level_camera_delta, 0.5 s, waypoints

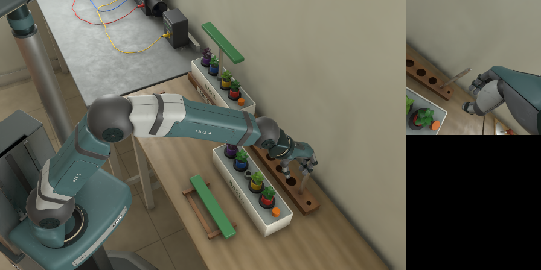R 262 910 642, 8 99 -11, 94 -3 35, 32, tips 15 23 125, 21 70 126, 4 70 125. Base. Camera 1154, 0 76 65, 100 0 0

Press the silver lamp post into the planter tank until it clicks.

R556463558481468492499t500500500i500501500m500501500 B500500500
